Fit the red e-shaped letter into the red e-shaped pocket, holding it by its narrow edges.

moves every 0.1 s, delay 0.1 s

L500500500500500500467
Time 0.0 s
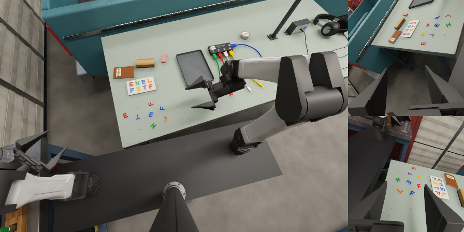C568 R515621319409536480473484595075 L406621279539552576566542438075

L505503505496503499500
L513507513491507497500
L520512520486510496500
L525516524483511496500
L528521526482510497500
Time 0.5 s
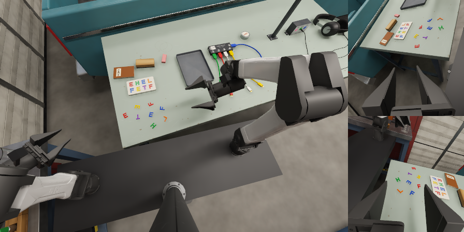C568 R515621319409536480473484595075 L411624284548559565561531427042

L530525528481510499500
L532529531481509501500
L533532534482508504500
L534534534483506505500
L534536534485505506500
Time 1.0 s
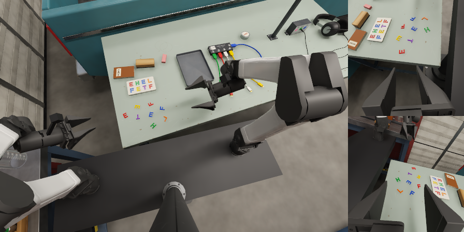C568 R515621319409536480473484595075 L425637299554575538549509413042

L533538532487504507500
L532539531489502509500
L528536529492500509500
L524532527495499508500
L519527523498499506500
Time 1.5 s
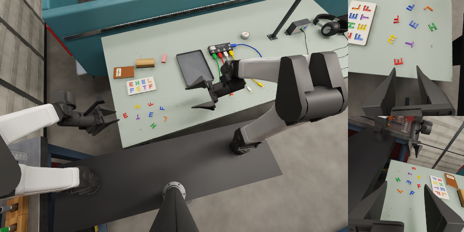C568 R515621319409536480473484595075 L439654314544587522546499411042

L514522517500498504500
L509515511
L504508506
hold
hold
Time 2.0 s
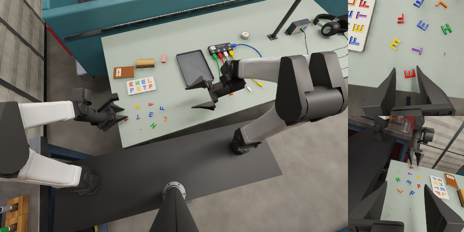C568 R515621319409536480473484595075 L444661320540589523547501412042

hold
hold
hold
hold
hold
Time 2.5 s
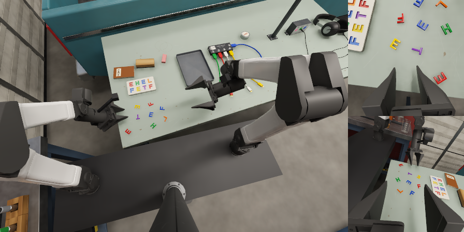C568 R515621319409536480473484595075 L444661320540589523547501412042

L500501500500501501500
L501501498502507503500
L501501496505514506500
L501500495507518507500
L501500494508519508500
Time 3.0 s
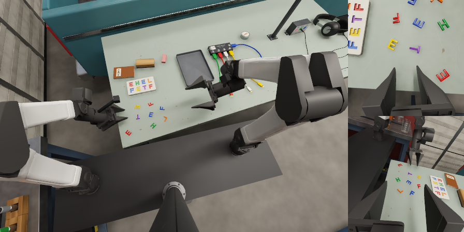C568 R515621319409536480473484595075 L444661319538590522537507407042

L502499494507520507500
L502498494508520507500
L501497495508520507500
L501497494508520508500
L501497494507520508500
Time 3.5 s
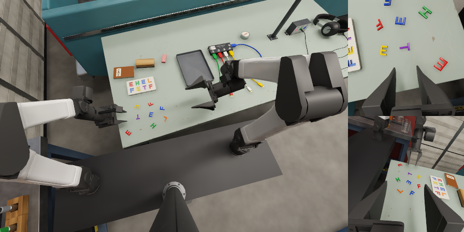C568 R515621319409536480473484595075 L445661315535591521505521402042

L501496494507520507500
L501496494508520507500
L501497494508520507500
L502497494507520507500
L502497494507520507500
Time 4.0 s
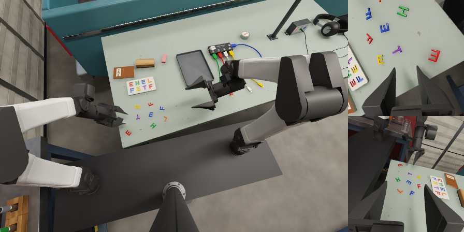C568 R515621319409536480473484595075 L445660312532592521471531409042

L502496494507520507500
L501496494507520508500
L501496494507520508500
L501496494507520507500
L501496494507520507500
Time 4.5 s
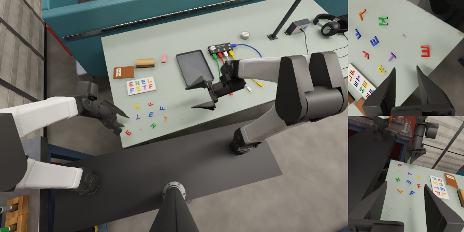C568 R515621319409536480473484595075 L446659309528594521441534427042

L501497495507520507500
L502497495507520507500
L502497495507520507500
L502497495507520507500
L501498495506520507500
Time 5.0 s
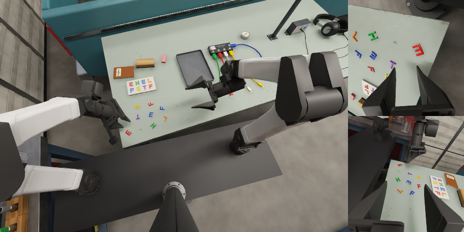C568 R515621319409536480473484595075 L447659306525594523418533454042

L501499494506520508500
L501500493505520508500
L501499493506520507500
L501500493505521507500
L501501493505521508500
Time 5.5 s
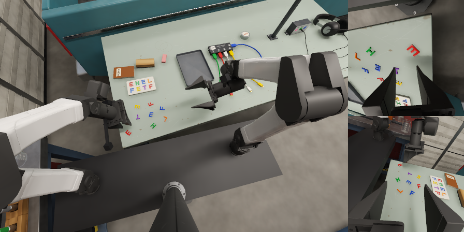C568 R515621319409536480473484595075 L447658304521594525404526485042

L501502494505521508500
L500502494506520507500
L500502495506520507500
L501503496506520508500
L501503497506520508500
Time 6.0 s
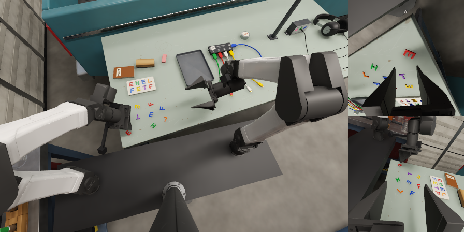C568 R515621319409536480473484595075 L448659301518595526403514519042

L501504497506520508500
L501504496506520507500
L501505497505521507500
L500505498505519507500
L500504499504513505500
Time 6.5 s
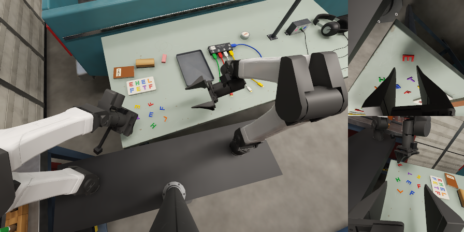C568 R515621319409536480473484595075 L448661299516594529413500550042

hold
hold
hold
L499504501
L497508501501501500500
L497512501
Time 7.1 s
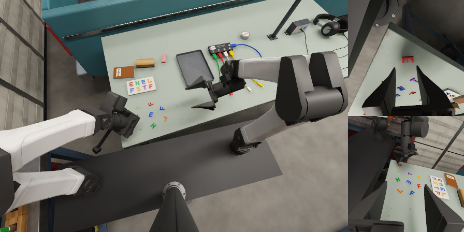C568 R515621319409536480473484595075 L448662299516594530418496556042

L496513500
L497512500
L498510500
hold
L499504499
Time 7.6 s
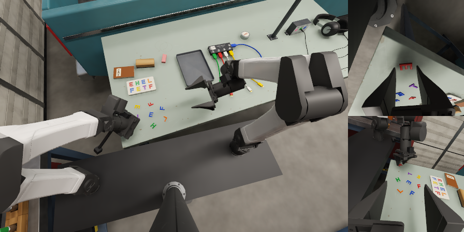C568 R515621319409536480473484595075 L447667300516594530418495557042

hold
hold
L499503498499500500469
hold
L498503499
hold
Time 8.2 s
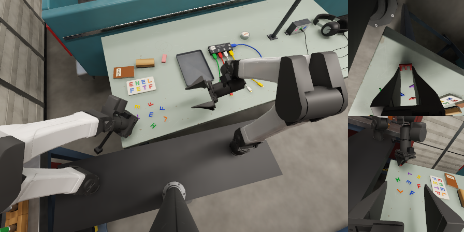C568 R515621319409536480473484595075 L447667300516594530418496557024

L498500499
L498494499
L498487501
L498480507
L499481510
L500488507
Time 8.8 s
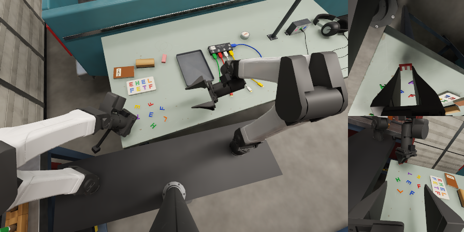C568 R515621319409536480473484595075 L446663300515594529418496557024

hold
hold
hold
L500494515499508498500
L499490530498516497500
L499488547499520496500
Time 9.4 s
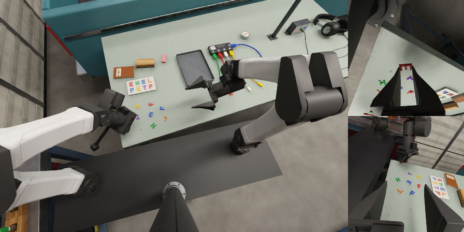C568 R515621319409536480473484595075 L446661302517595528420496559024

L498491554499520496500
L497495559499519496500
L496498561500517496500
L496500562501516496500
L496501561501515495500
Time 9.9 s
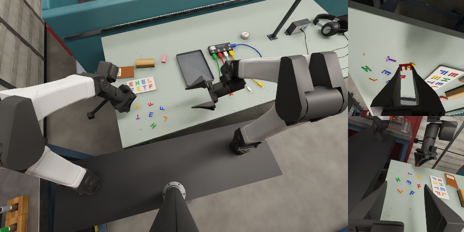C568 R515621319409536480473484595075 L446657328531593521442501581024

L497503561502515494500
L497505560503515494500
L497508554504515494500
L497509547504515494500
L498510535504513494500
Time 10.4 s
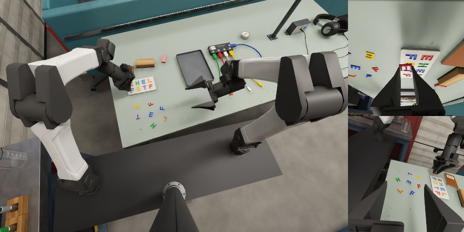C568 R515621319409536480473484595075 L445658356543589516463500593024

L498510525504511495500
L499508513
L499505505501503498500
L500502501
hold
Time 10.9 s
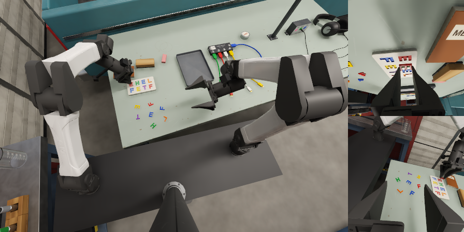C568 R515621319409536480473484595075 L445661367551585514478497597024

L499503500
L498506500
L498510499
L498512498499500499500
L499512498
L500509499
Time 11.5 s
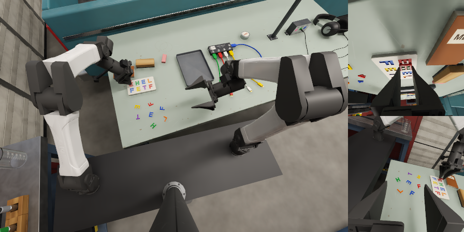C568 R515621319409536480473484595075 L444663367552584514478497597024

hold
hold
hold
L501505499499501500500
L503507498499501501500
L501507499
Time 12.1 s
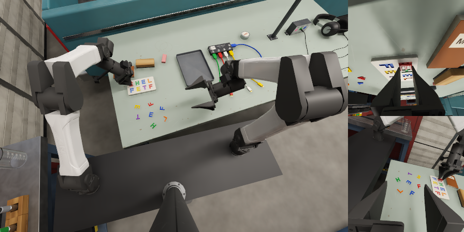C568 R515621319409536480473484595075 L445664366552585513478498598024

L501506500
L501507498
L501507497498500501500
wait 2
L502506497
L503505497499500500500
L503505497
L504504497
L504503497
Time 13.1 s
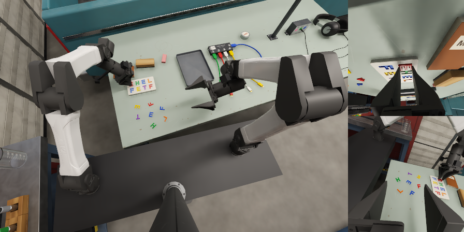C568 R515621319409536480473484595075 L445665367551585514478498597024

hold
hold
hold
L500503497
L498503497499500501500
L498503497
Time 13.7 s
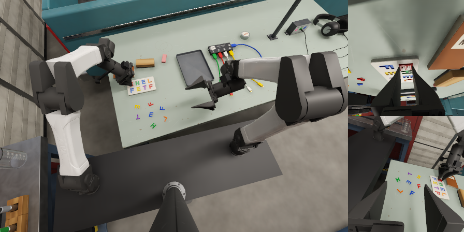C568 R515621319409536480473484595075 L445665366551585514478498597024

L498503498
L497503498
hold
L497503498499499500500
L496503498
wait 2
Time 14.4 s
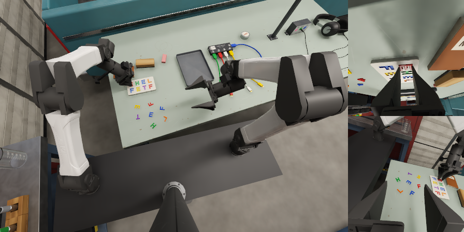C568 R515621319409536480473484595075 L444665366551585514477498597024

hold
L498503497499500501510
L498503497499500501506
hold
hold
L497502498
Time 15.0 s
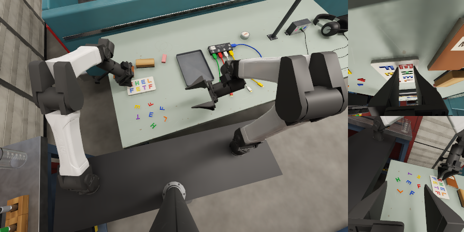C568 R515621319409536480473484595075 L444665366551585514478498597030

L499497499500500501500
L501490500501500500512
L497481500
L492472499501500500528
L487461498
L481453498501500500515
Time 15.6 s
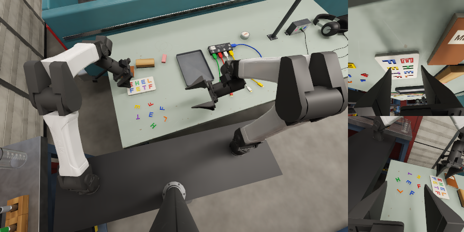C568 R515621319409536480473484595075 L443660365551585513478498598060

L478450497
L478453497
L485468497
hold
hold
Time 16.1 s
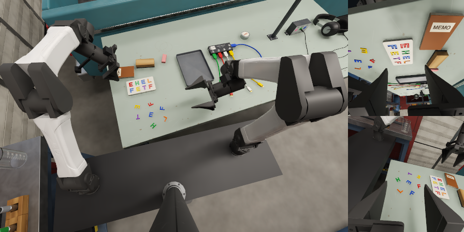C568 R515621319409536480473484595075 L434642364551585514478498597075

hold
hold
hold
hold
hold
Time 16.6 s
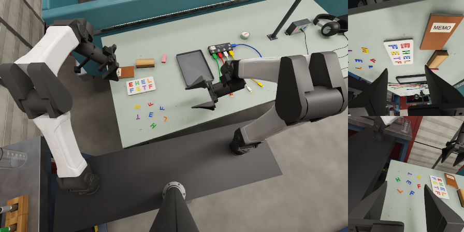C568 R515621319409536480473484595075 L434642364551585513478498597075

hold
hold
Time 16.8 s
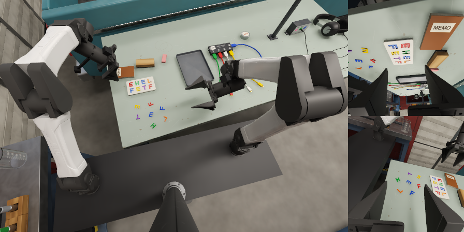C568 R515621319409536480473484595075 L434642364551585513478498597075

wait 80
L500496500
hold
hold
hold
hold
hold
hold
hold
hold
hold
hold
hold
hold
hold
hold
hold
hold
hold
hold
hold
hold
hold
hold
hold
hold
hold
hold
hold
hold
hold
hold
hold
hold
hold
hold
hold
hold
hold
hold
hold
hold
hold
hold
hold
hold
hold
hold
hold
hold
hold
hold
hold
hold
hold
hold
hold
hold
hold
hold
hold
hold
hold
hold
hold
done
